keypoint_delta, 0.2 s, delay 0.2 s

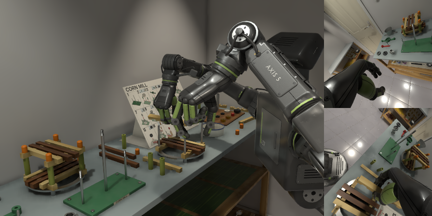R 33 372 1206, 22 93 30, -55 37 -75, 14, tips 14 33 124, 24 61 126, 7 62 126, -10 43 56, -22 41 51. L 72 237 675, 1 100 -1, 99 -1 15, 33, tips 15 -23 125, 24 -71 125, 6 -71 125, -10 -40 66, -22 -39 59. Base. Camera 545, -1 26 97, 100 2 0

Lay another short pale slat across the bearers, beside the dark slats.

R526534508500502493515493514t501510497i499494499m500495498r500500500l500500500 L500500500504499501495499499t500501500i500500500m500499500r500500500l500500500 B500500500
